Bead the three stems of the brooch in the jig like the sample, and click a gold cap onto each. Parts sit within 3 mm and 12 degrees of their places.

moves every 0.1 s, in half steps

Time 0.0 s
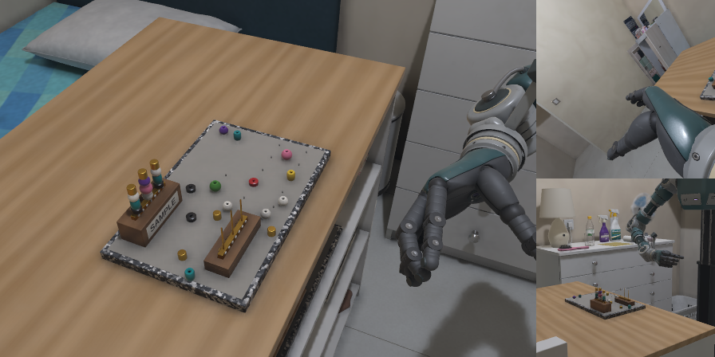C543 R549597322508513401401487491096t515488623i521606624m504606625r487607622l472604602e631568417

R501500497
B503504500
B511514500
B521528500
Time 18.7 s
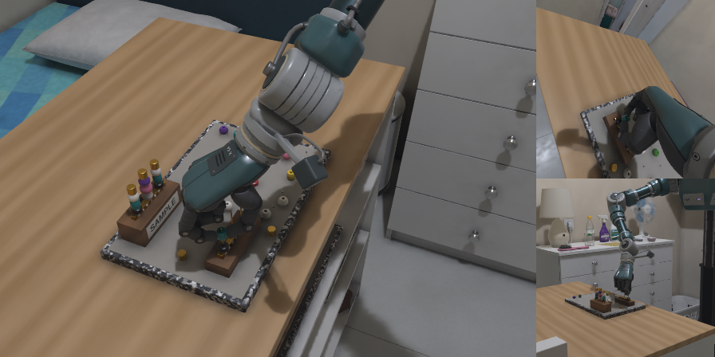C543 R484632359500600500403500477002t518533607i519557608m506543569r490541562l479540556e557532409

R501520497
R501512497
hold
hold
hold
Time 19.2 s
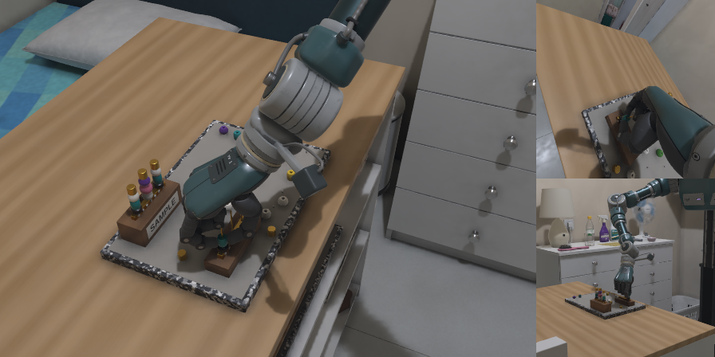C543 R484634359500600500403499477002t518533607i519557608m506543569r490541562l479540556e557535408

R502500499t499501499
R502502499i500499500
R501504497t501500500i500501500
R501504497t501499500e496498496
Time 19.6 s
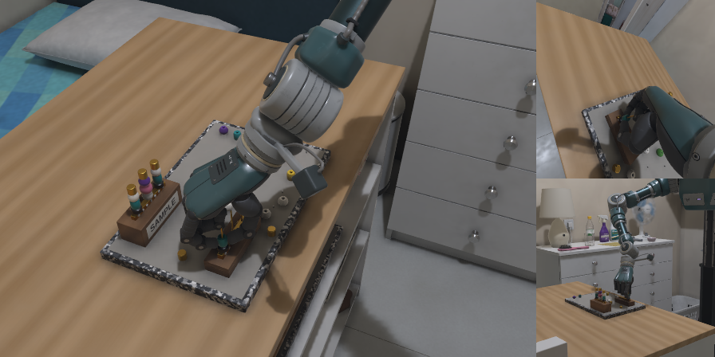C543 R484635359500600500403500477002t518533606i519558609m506543569r490541562l479540556e557535408

Rt500498500i500501499e493496495
R501498497t500497501i500502500
R501494497t500495502i500504500
R502480499498504501500t499492501i498510500m500500502r500500502l500500501
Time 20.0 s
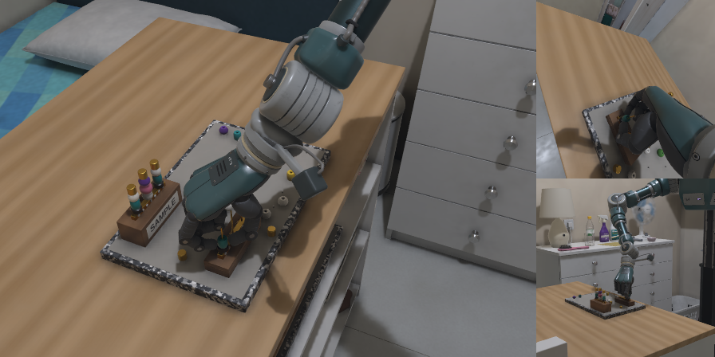C543 R484635359500600500403500477007t518530607i519560608m506543569r490541562l479540556e556534408

R504464503494510501500t499493499i498510500m500500503l500500502
R514446515489518501500t499496499m500500504r500499503
R528438533487526500500r500500502
R546458556485530501500m500500502r500500502l500499501
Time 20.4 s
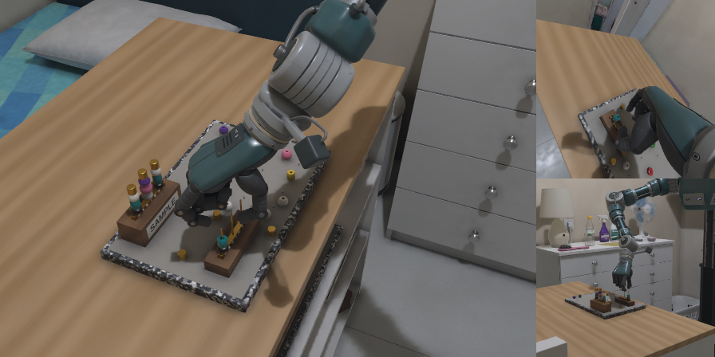C543 R487625362499600494401498488018t517523607i517570608m506543573r490541565l479540558e562531415

R560490571482532500500r500500501e586506556
R568520578480532501500e595520547
R563534578480532501500l500500501
R560548571482530500500
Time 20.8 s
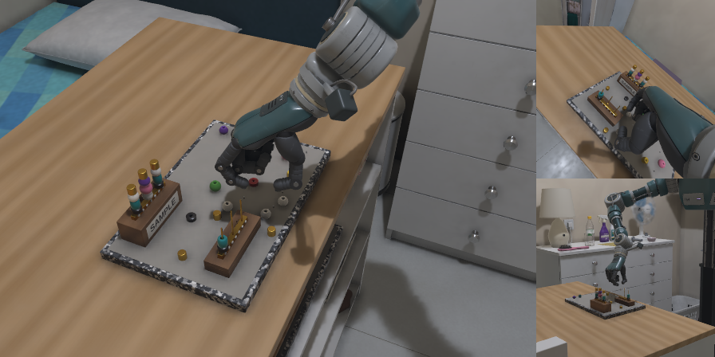C543 R499627377495598481401497511019t517523607i517570608m506543574r490541566l478539559e581534424

R550556560484528499500
R535554538487524500500t500501499
R518546518491518500500
R506528504496510500500
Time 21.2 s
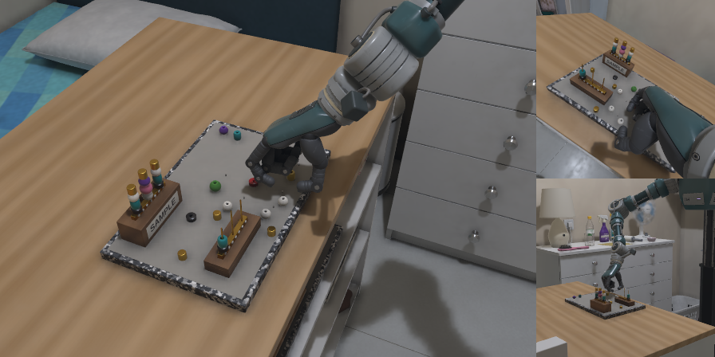C543 R506637386492596473404500527018t517524606i517570608m506543574r490541566l478539559e592542425

hold
hold
hold
R497508495t501505500i501495499
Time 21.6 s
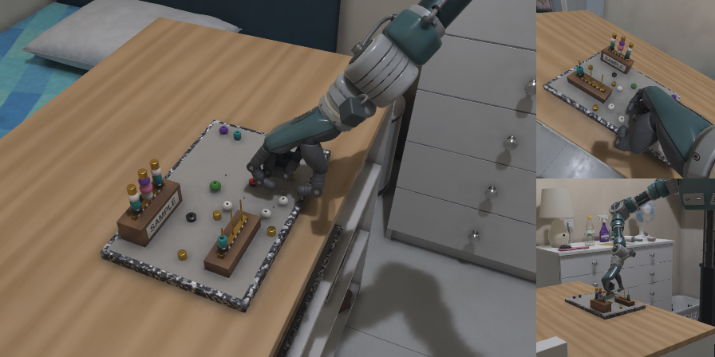C543 R506638386491596472404500529018t517524606i517570608m506543574r490541566l478539559e592543424

R494516492
R493520490t500504500i500495500
R495518494i500495500
R500516496
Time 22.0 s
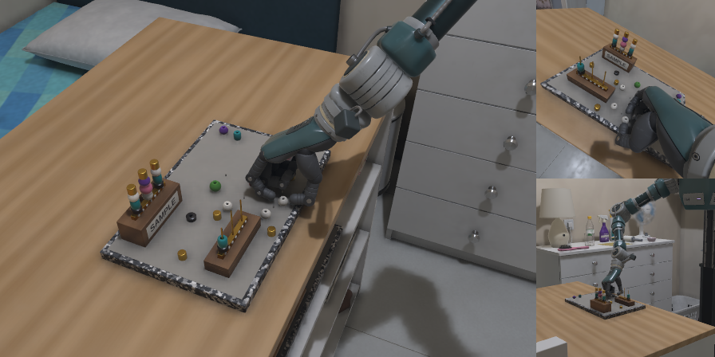C543 R504642385492596472404500529009t517529606i518563608m506543574r490541566l478539559e591546422

R501512497t500502500i501495500
R502504499501500502500t500503500i500495500
Rt500503500i500495500
Rt500504500i500495500
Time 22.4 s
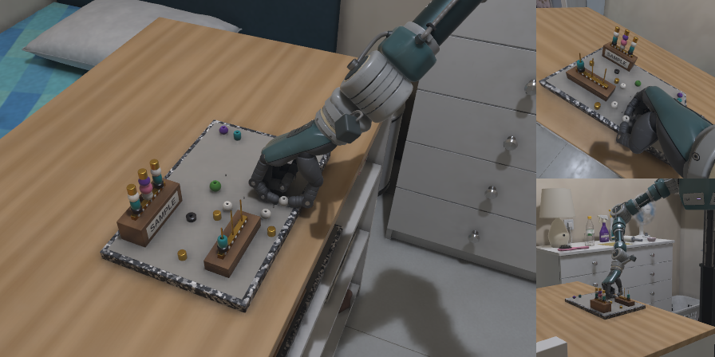C543 R504643385491596472404499529004t517532606i518558608m506543574r490541566l478539559e591548421

Rt500501500i500499500
R501500497t500500499i500498498m500500499r500500499l501500499
Rm500500497r500500498l501500498
Rt500502499i500497499r500500497l500500497
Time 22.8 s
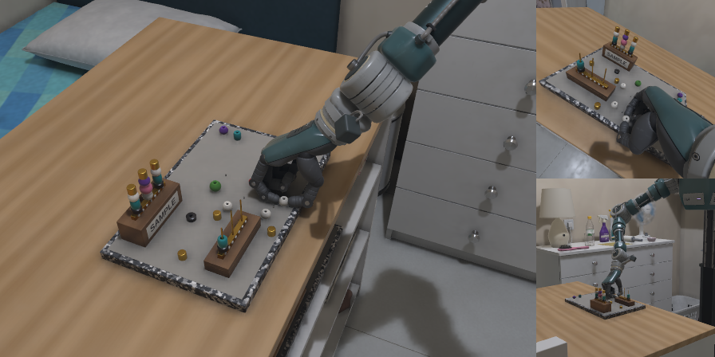C543 R504644385491596472404499529004t517532606i518558607m506543572r491541564l479539558e591548421

R501492497500498500500m500500497
R501478497500494500500r499500498
R495458494500486500500m500500498
R488436486500478500500e468432525
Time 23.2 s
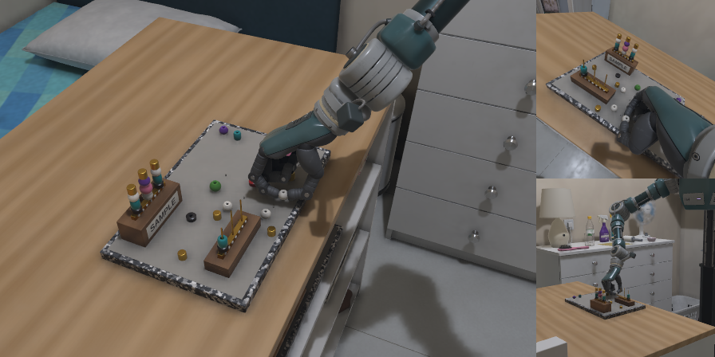C543 R504638384493596472403499523003t517533606i518558608m506543569r490541562l478539556e591544423

R477426471500472500500e448416521
R462428456500468500500
R448444441500466500500
R441460431500466500500
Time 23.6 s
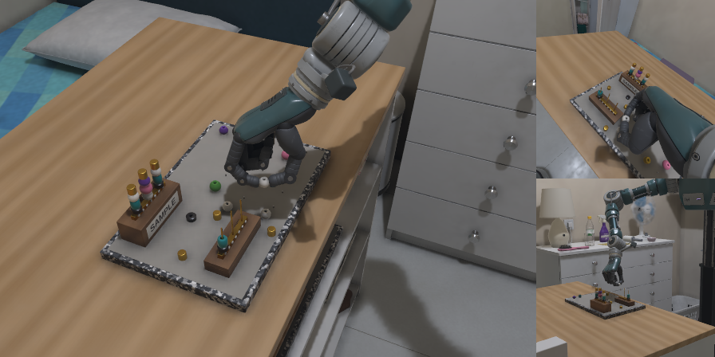C543 R496626375499596471400499501003t517533606i518558608m506543569r490540562l478539556e578529425

R439476428500468500500
R439484427500470500500
R448494441500474500500
R463506458502478499500
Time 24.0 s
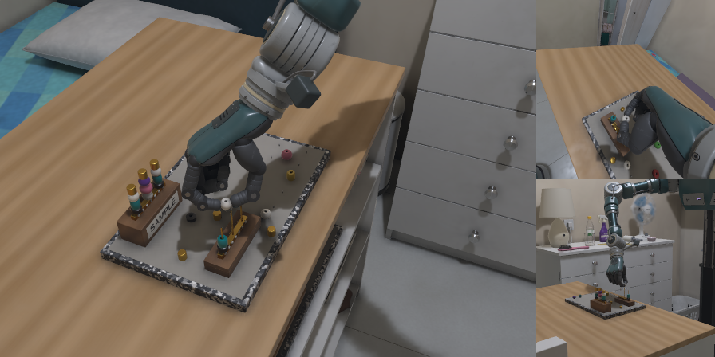C543 R485623363505596471402499481003t517533606i518558608m506543569r490540562l478539556e557520414

R484512477500486500500
R495508489500494500500
hold
hold
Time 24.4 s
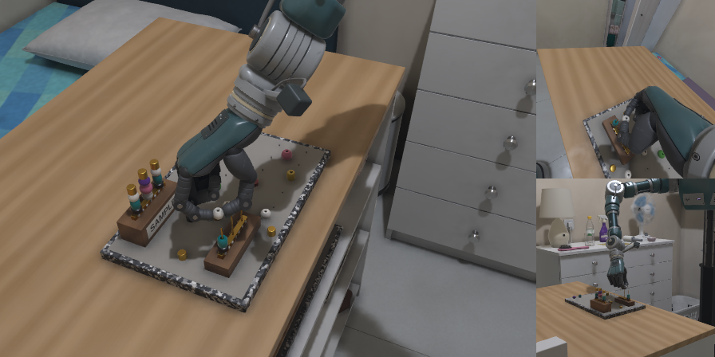C543 R484625361506596472403499477003t517533606i518558608m506543569r490540562l478539556e552519409

hold
R504500489
R505500484
R506502481
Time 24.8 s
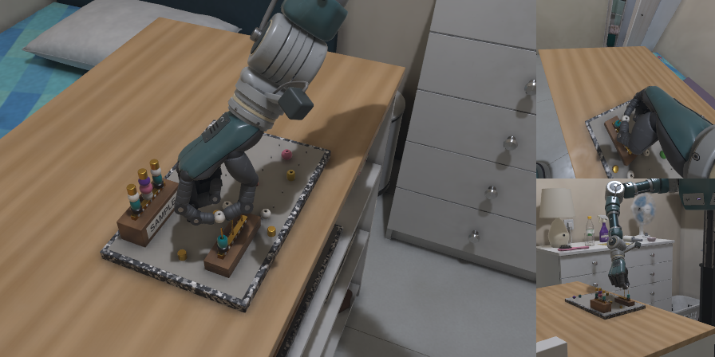C543 R484625360506596471403499477003t517533606i518558608m506543569r490540562l478539556e552520409

R504504487
R504506489
R502506495
R502506495
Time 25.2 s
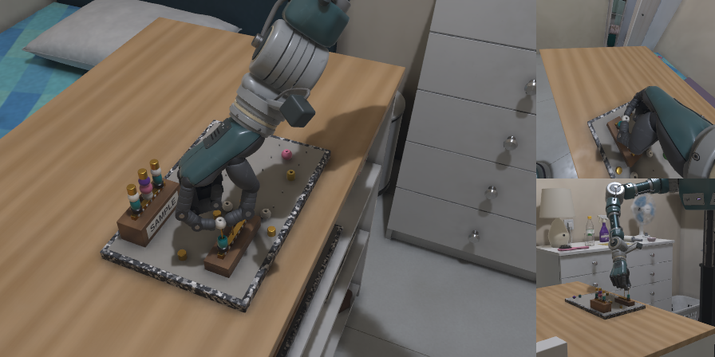C543 R484626358506596472403499477003t517533606i518558608m506543569r490540562l478539556e553521409

R501506497
R501508497
R501510497
R503514496
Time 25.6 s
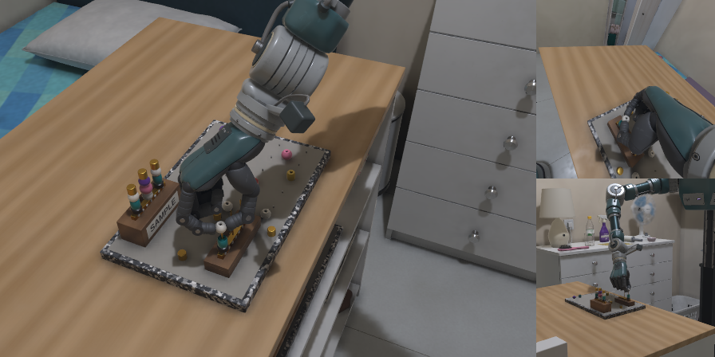C543 R484628358506596472403499477003t517533606i518558608m506543569r490540562l478539556e553523409

R501514497
R501512497
R501508497
hold
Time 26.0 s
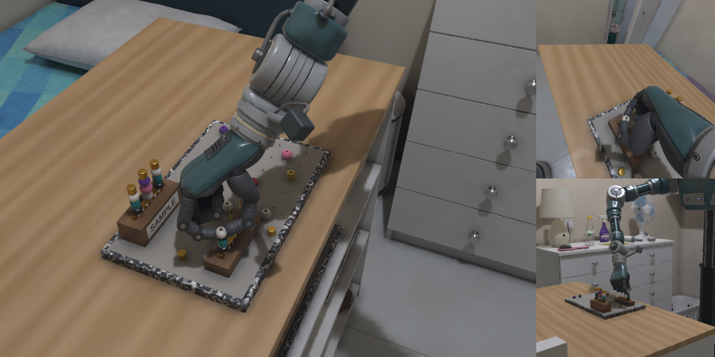C543 R484630358506596471403499477003t517533606i518558608m506543569r490540562l478539556e553525408

R502502499
R502500499
hold
hold
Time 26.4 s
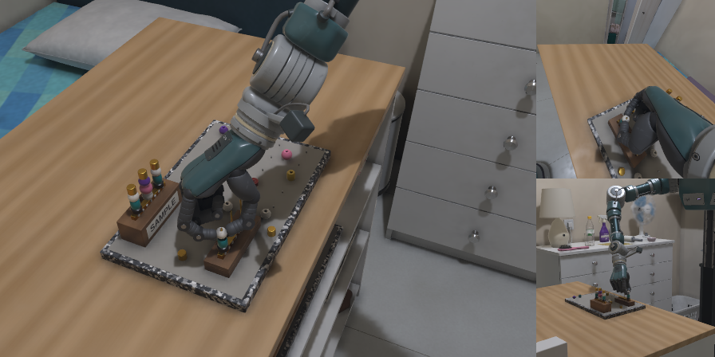C543 R484631358506596471403499477003t517533606i518558608m506543569r490541562l478539556e553525408

Rr500501499l501501499
R501502497i500499499
R501504497t500499500i500501500r500499500l500500501
Rr500499501l500499501
Rt500498500i500501500
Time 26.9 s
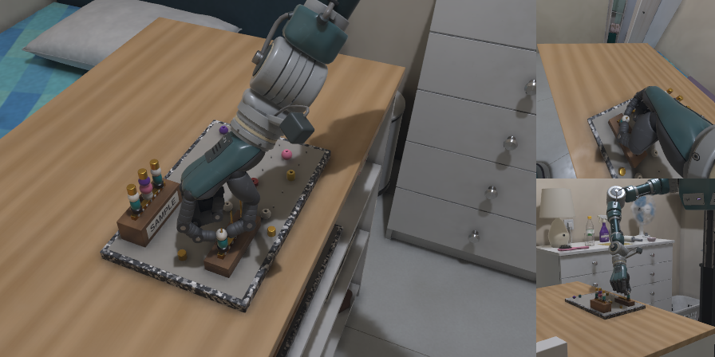C543 R484631358506596471403499477004t517532606i518559608m506543569r490540562l478539557e553526408

R501496497t500497501i500502500
R501494497t500496500i500504500
R503484501498506501500t499492500i498510499m500500502r500500501l500500501
R508474507497514499500t500494500i499509499m500500504r500500502l500500502
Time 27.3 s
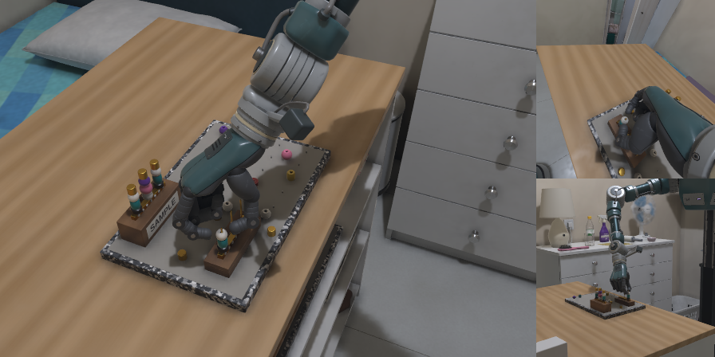C543 R484629358505595471402499479015t517525606i517566608m506543570r490540563l478539557e553525408

R523468524496524500500t500497500m500500504
R538470544494530501500r500500502l501500502
R547478559492534502500r500500502
R547484564491536500500m500500501e597528552
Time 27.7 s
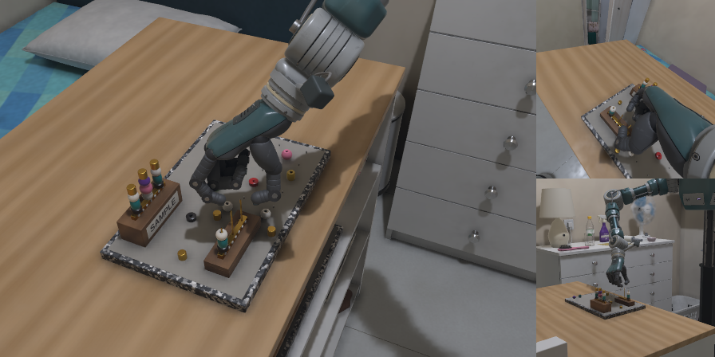C543 R491624368498594466400498500018t517524606i517570607m506543573r490540566l479539559e569529420

R546504560491536500500e592536537
R543524555492536502500e589550521
R536550540492534502500e579570501
R525562528492534502500
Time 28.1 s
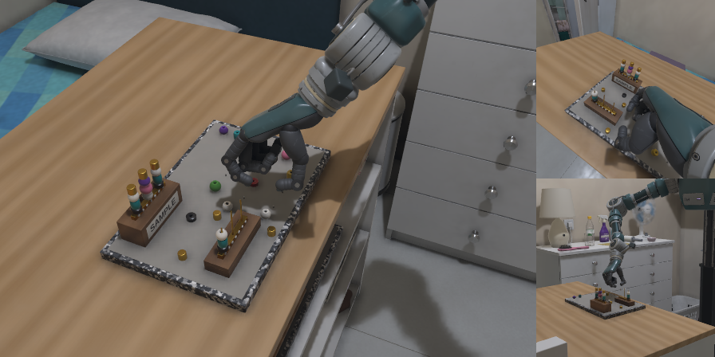C543 R498630378489592462403498524018t517524606i517570607m506543574r490540566l479539560e586538425

R513562513493528499500
R506548504496522500500
R501526497498512501500
hold
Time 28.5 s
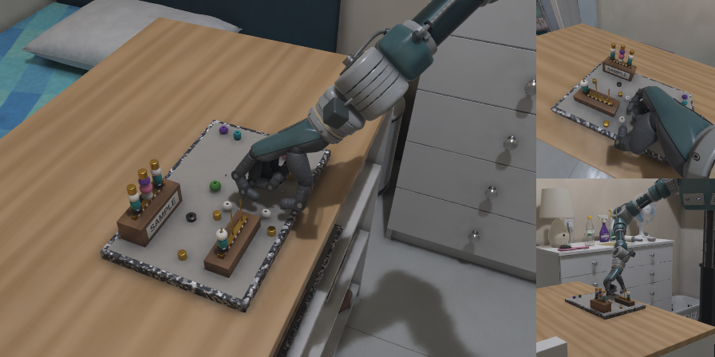C543 R499638379484590460407500537018t517524606i517570607m506543574r490540566l479539560e593550420

hold
hold
R497508495t500505500i500495500
R493516490
R492522488i500495500
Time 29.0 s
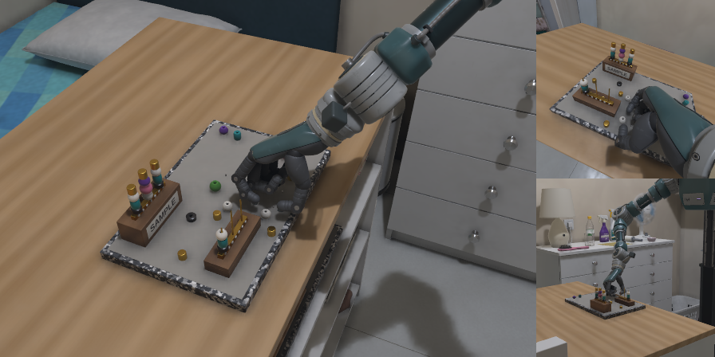C543 R499640379484590460407499537013t517527607i517566607m506543574r490540566l479539560e592551419

R494520492t500502500i500495500
R499516498i500495500
R501510497t500502500i500495500
Rt500503500i500495500
